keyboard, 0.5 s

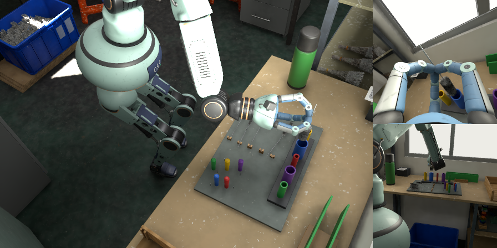R 271 704 522, 98 3 -22, -13 86 -49, 0, tips 0 -8 132, 7 4 132, -7 4 132. Base. Camera 905, -6 80 59, 100 8 0

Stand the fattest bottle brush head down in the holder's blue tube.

> d2 f11 s2 l1
